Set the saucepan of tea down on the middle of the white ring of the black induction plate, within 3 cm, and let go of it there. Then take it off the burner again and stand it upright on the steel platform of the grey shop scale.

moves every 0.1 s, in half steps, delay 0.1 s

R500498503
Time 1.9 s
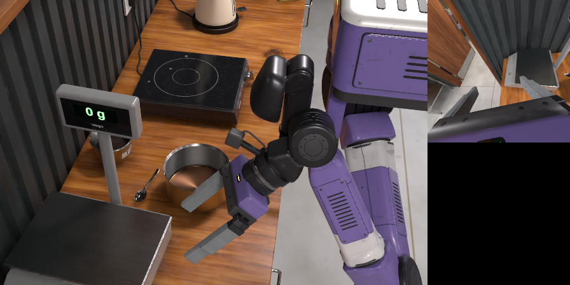C543 R491692400428568485490510599110e581718391

R500494503
R500482503e500484500
R502466501e502468501
R502454501e500456500
R500446503e498448496
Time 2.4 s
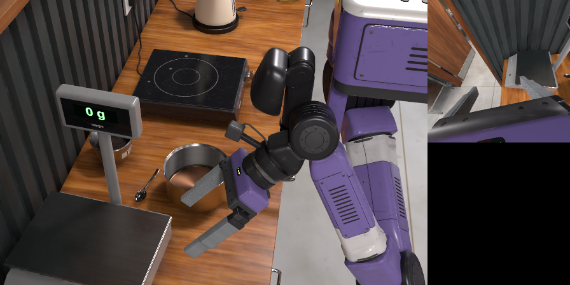C543 R491687400428568485490510599110e581714391

R500444503e497446493
R502452504e500456497
R502458504e500462500
R502460501e500464503
R502458501e502462501
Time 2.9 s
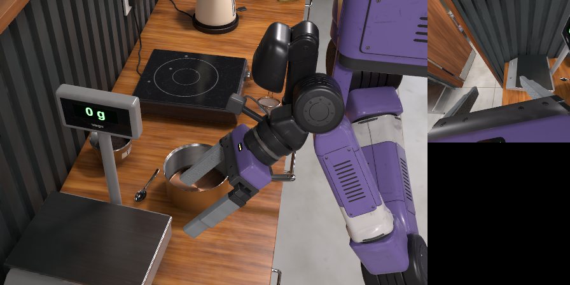C543 R491674400428568485490510599110e580701390

R500458503e500460500
R500458503e500462500
R500466503e501468506
R500480503e504482508
Re504496505
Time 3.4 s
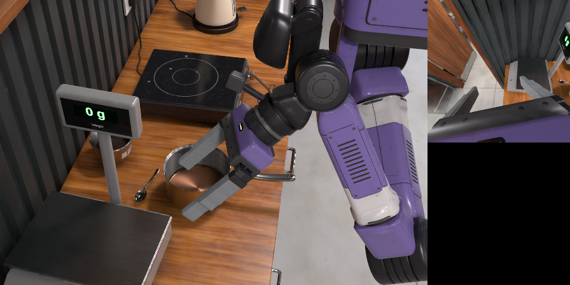C543 R491664400428568485490510599110e580690391

hold
hold
hold
hold
R498506506503500502460e506508505
R492516511508500506500e515520513
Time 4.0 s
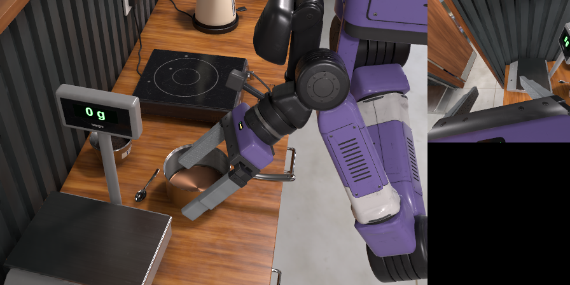C543 R491664400428568486490510599110e581690392

R483532520516500509500e526536526
R474550528522500511500e521560542
R467566535527498514500e503590567
R459574542530496517500
R458578548529492514500
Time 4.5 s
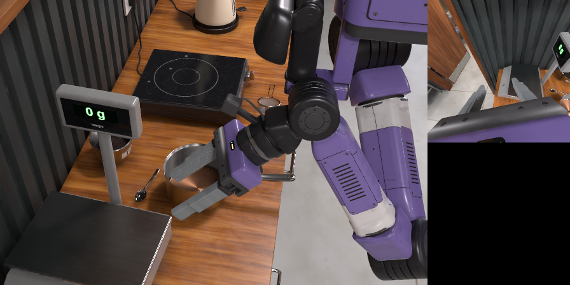C543 R485676406423563496489493599070e585704401

R458578551527490510500
R458578551523488506500
R460578555519488501500
R462578559515488496500
R465578561511488491500
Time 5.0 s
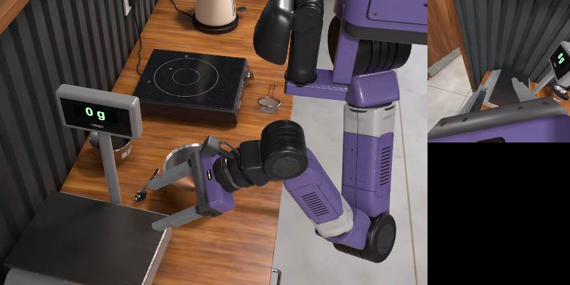C543 R473698420418557503481468593070e577729432

R472576566508488486500
R478574571504488481500
R486570577501488478500
R494566580498488476500
R502560586496490475500
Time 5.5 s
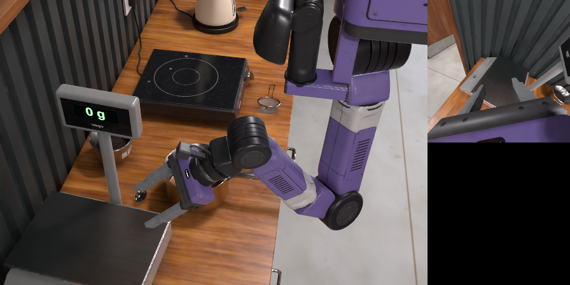C543 R466720438426567499467465588070e567738463

R511554590494490474500e483496616
R524546594492490474500e505492595
R535538592490492476500e523490574
R542528592489492477500e531488562
R546522590488494479500e538488557
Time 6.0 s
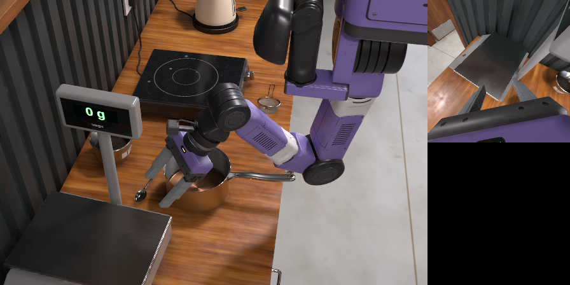C543 R470734463444582488453480586070e566737494

R553516588489496482500e546486556
R559512585489498485500e555484550
R563510583488500489500e568484542
R567508581489504492500e577482534
R571510576489510492500e585478522
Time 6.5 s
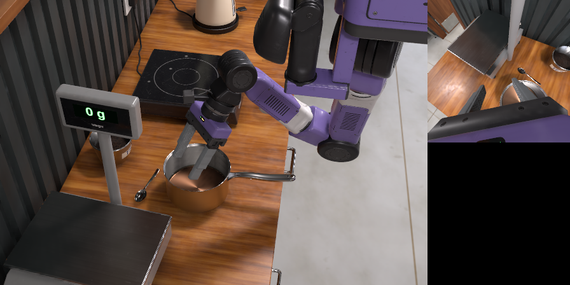C543 R486739487457587477449497586070e581733508

R574514571490514493500e595476509
R576522565491520496500e609474493
R574530558490528497500e615470475
R565538547493532500500e609468458
R553544536496534502500e599470446
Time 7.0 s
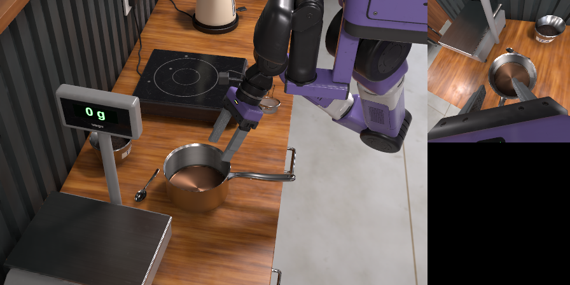C543 R506744506456586475464508593070e609726508

R542546523499536504500e583476427
R533548512501536506500e562486401
R523548502505534506500e549492388
R517546493509534509500e539486385
R507534483509528511500e531482386
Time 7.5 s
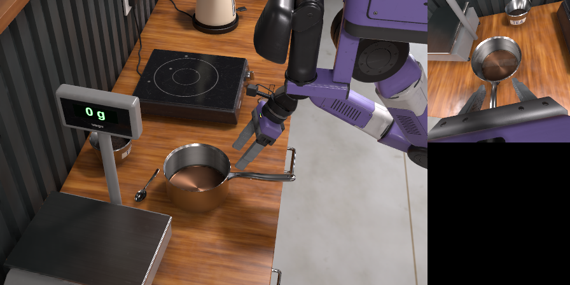C543 R517758511446584492496507600070e630720485

R499524477509522514500e519480395
R496514478507516510500e510484418
R496504482505510506500e504490444
Re501494471
R498500499
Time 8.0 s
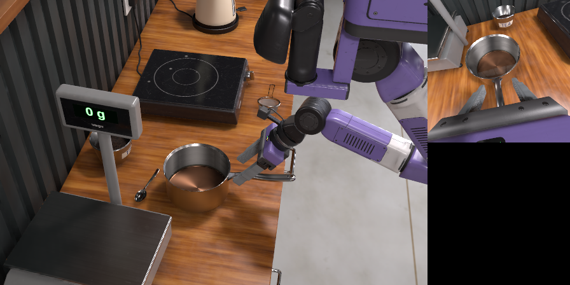C543 R517764506438578509515500599070e634716460

R500500500500500500500
hold
hold
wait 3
R502496501
hold
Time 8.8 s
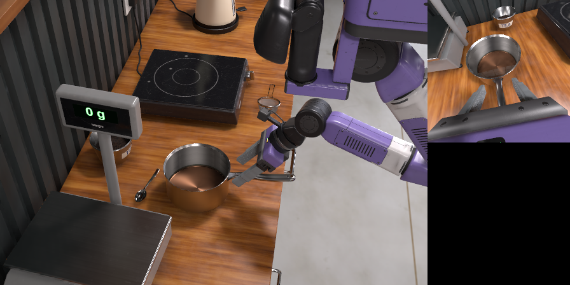C543 R517764506438578510516500599070e634716459

hold
hold
R494512501e487508483
R489526502e473516468
R483538503e462520460
R480546503e464520471
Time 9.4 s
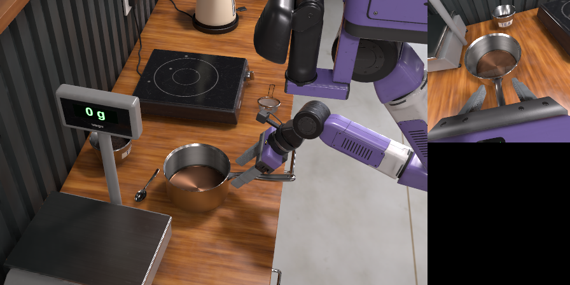C543 R515768506438578510516500599070e629719454

R483540503e477514488
R490526500e490508497
R494512501
hold
hold
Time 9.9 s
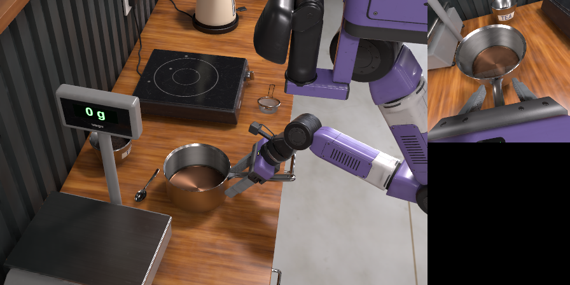C543 R512776506438578510516500599070e625721452

R503498500500500500460
R503498500500500500460
R502498501500500500460
hold
R500500500500500500460
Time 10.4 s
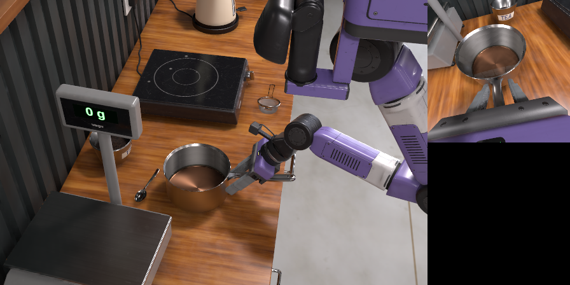C543 R512776506438578510515500599039e625721452

R497498500500500500470
R499498502
hold
hold
hold
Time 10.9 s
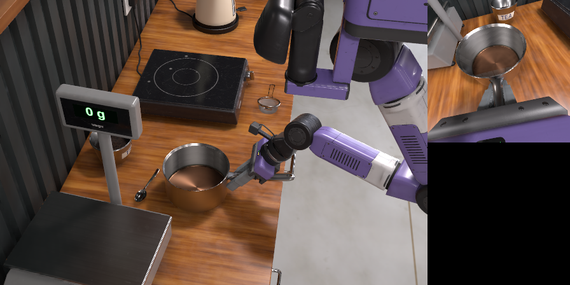C543 R512776506438578509515500599020e625721452

R500498500
R500490500
R500480500
R499466502
R496456502501500506500
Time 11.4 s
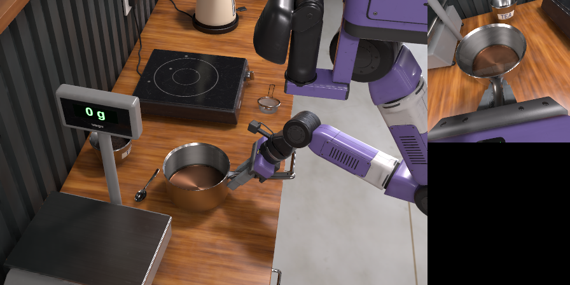C543 R513775506441580509516500599020e624721452

R494458501
R500464500
R500476500
hold
hold
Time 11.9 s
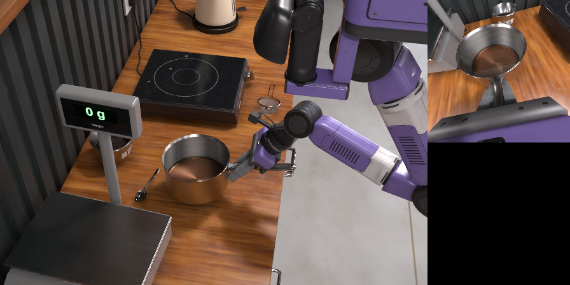C543 R512768506440579509516500599020e623722452

R500492500501500508500
hold
R500494500
R499492502501500506500
R497482508500498507500
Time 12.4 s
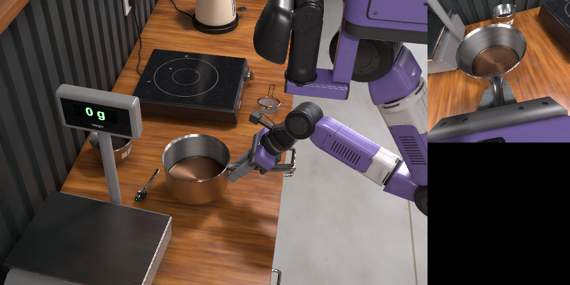C543 R512768506439579510516500599020e624721452

R491470519500494507500
R487454535503492507500
R482440551503492507500
R481438570501494506500
R478444588
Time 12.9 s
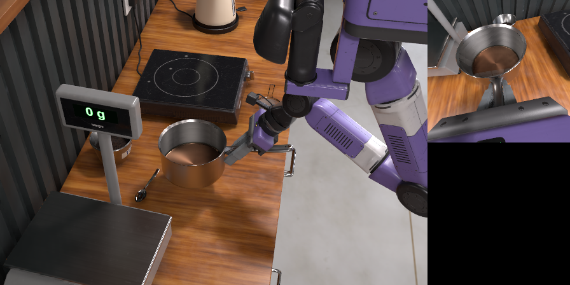C543 R510758515438578505508501600020e618727460

R479462601503504507500
R481480608503508507500
R486490611501514506500
R485492613501516506500
R486494611503518507500
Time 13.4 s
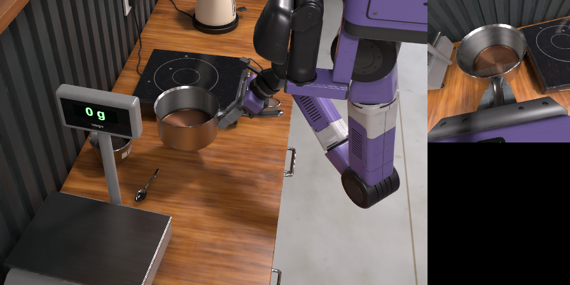C543 R505752544438578508514501599020e592737474

R486492611504518505500
R487492609502518504500
R486492611501518506500
R486492611503518507500
R486492611503520507500
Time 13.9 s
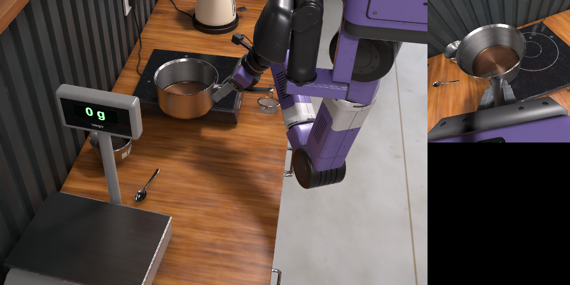C543 R502752574440578518530501595020e564738487

R487492609504520505500
R489492608504518505500e426468555
R490494596504514505500e439468550
R491502577504512505500e463476540
R495516551504510505500e490490520
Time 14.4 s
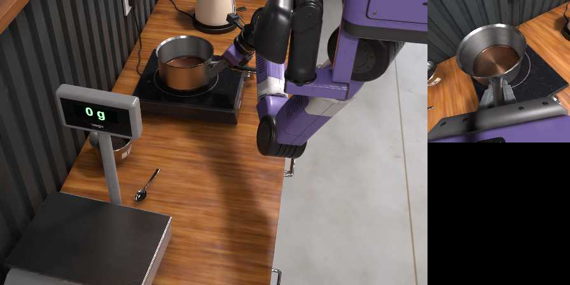C543 R498753602444579527545501589020e542730503

R497526525
R500524510
R502516501504500505500
R501504498
R501504498501500498540
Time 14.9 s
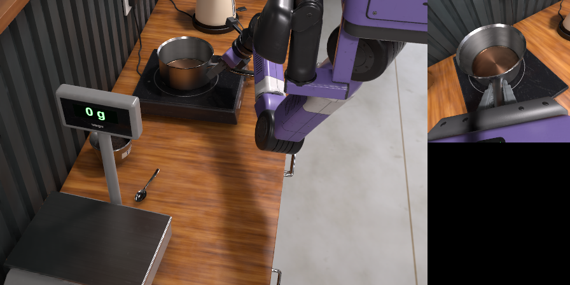C543 R498760608444577530548501588020e541728506

R501504498500500497540
R501504498500500500540
R501500498502500501537
hold
R501498498500500500500
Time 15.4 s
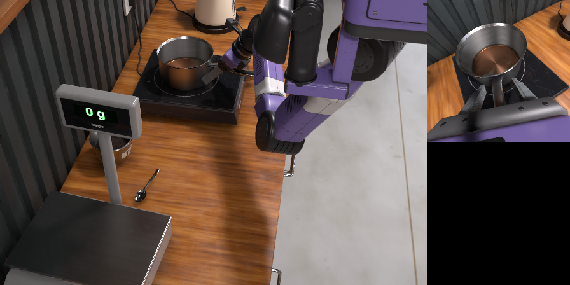C543 R498760608445578530548500588069e542728505

hold
hold
hold
hold
hold
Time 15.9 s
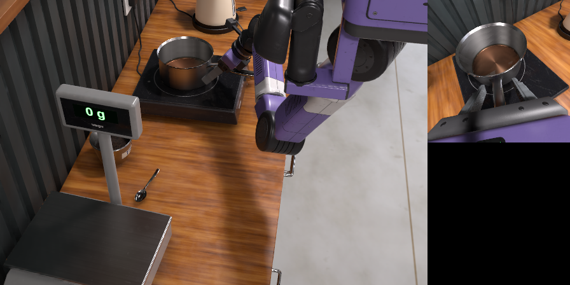C543 R498761608445578530548500588069e542729505

R502496497
hold
hold
hold
R508488496500500500516
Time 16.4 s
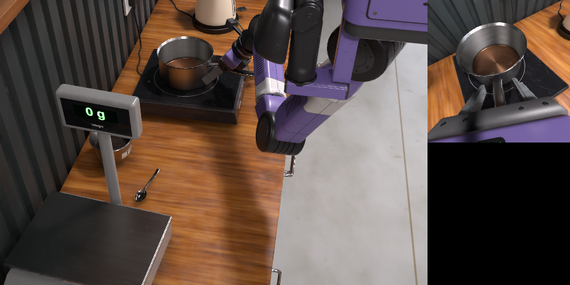C543 R498760608445578530548500588069e542729505

R513478492
R517474490
R516476492
R509484494
hold
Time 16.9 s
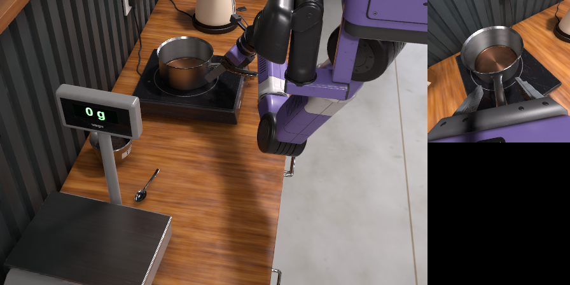C543 R501756606445578530548500588085e543729504

hold
hold
R493506503500500500481
R485516507
R483518510
R484516508
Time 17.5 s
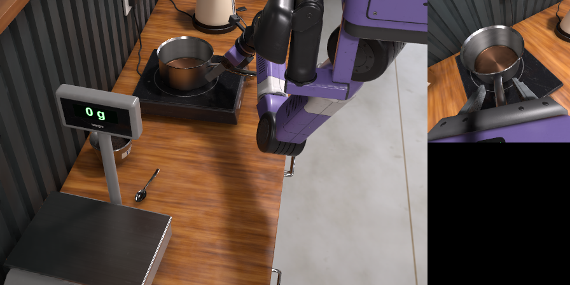C543 R500757607445578530548500588066e542729505

R491510506
R497502500
hold
R501498498500500500460
R501498498500500500460
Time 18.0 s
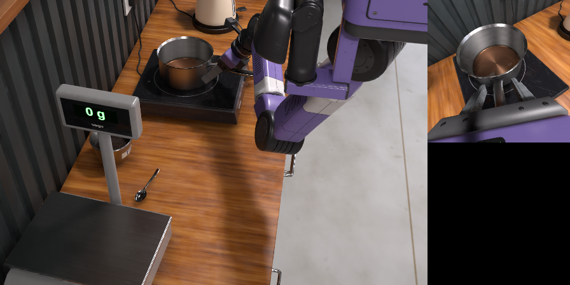C543 R497760608445578530548500588066e541728505

R501498498500500500460
R500496500500500500460
R500496500500500500469
hold
hold
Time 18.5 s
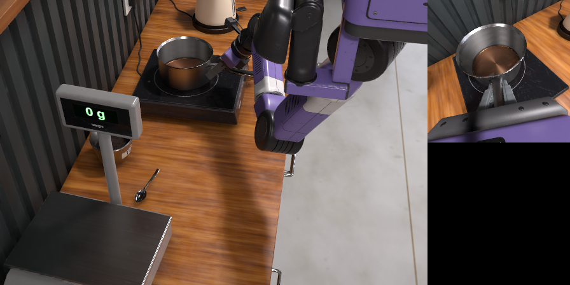C543 R497760608445578530548500588020e541728505

hold
hold
R501490498
R501480498
R500464500
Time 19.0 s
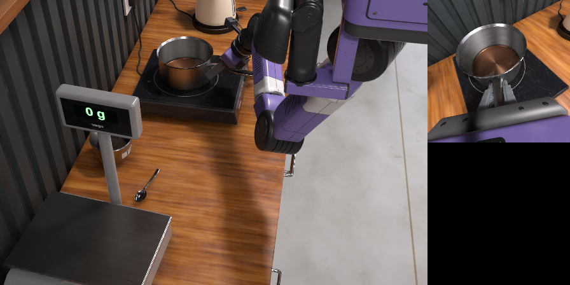C543 R497760608445578530548500588020e541728505

R499454502
R499456502
R501464498
hold
R500486500
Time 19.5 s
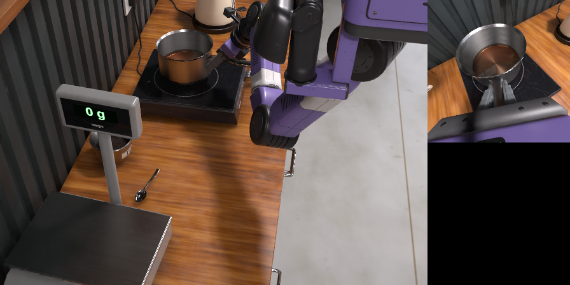C543 R497751608447579529548500588020e538726508

hold
R500490500504500508500
hold
R501492498
R501492496504500505500
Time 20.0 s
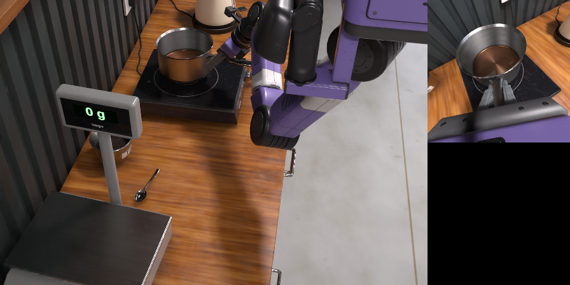C543 R497751608445578529548500588020e539726508

R497486488503502507500
R492478474503506507500
R485470452504510505500
R482464433502514504500
R481462414502516504500
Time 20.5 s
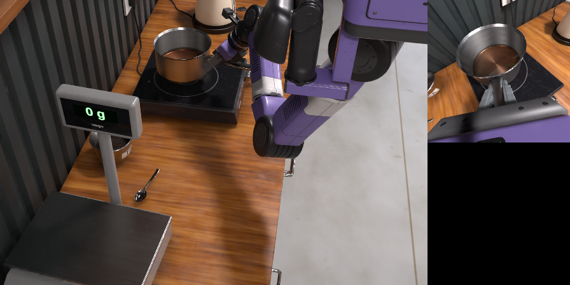C543 R495748600447578534554500584020e540729502

R479466403501516506500
R481474397501516506500
R484482402501516506500
R492488433502510504500
R496492468
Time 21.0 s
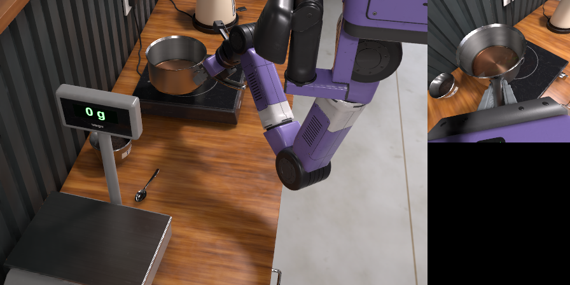C543 R489742574454578542567500574020e556737485

R499494487
R501494488504502505500
R501492488
R501490488504502505500
R499492487
